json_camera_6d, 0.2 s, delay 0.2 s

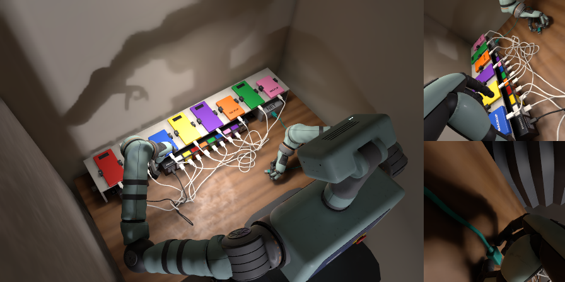R 241 130 1439, -48 41 78, -17 83 -54, 13, tips 14 21 90, 14 58 91, 6 37 62. L -159 63 1183, -9 49 87, -66 62 -43, 51, tips 13 4 104, 13 -82 105, 5 -37 62. Base. Camera 2074, 2 -54 -84
{"right": {"position": [0.241, 0.130, 1.439], "rotation": [0.861, 0.389, 0.329, -0.168, 0.827, -0.536], "gripper": 0.013, "thumb": [0.014, 0.021, 0.090], "index": [0.014, 0.058, 0.091], "middle": [0.006, 0.037, 0.062]}, "left": {"position": [-0.159, 0.063, 1.183], "rotation": [0.750, 0.607, -0.263, -0.655, 0.624, -0.426], "gripper": 0.051, "thumb": [0.013, 0.004, 0.104], "index": [0.013, -0.082, 0.105], "middle": [0.005, -0.037, 0.062]}, "base": [0.000, 0.000, 0.000]}

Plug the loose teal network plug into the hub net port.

{"right": {"position": [0.242, 0.131, 1.442], "rotation": [0.861, 0.387, 0.330, -0.167, 0.828, -0.534], "gripper": 0.007, "thumb": [0.015, 0.025, 0.090], "index": [0.015, 0.052, 0.091], "middle": [0.006, 0.037, 0.062]}, "left": {"position": [-0.159, 0.063, 1.183], "rotation": [0.750, 0.607, -0.264, -0.655, 0.624, -0.426], "gripper": 0.051, "thumb": [0.012, 0.004, 0.105], "index": [0.013, -0.083, 0.105], "middle": [0.005, -0.037, 0.062]}, "base": [0.000, 0.000, 0.000]}
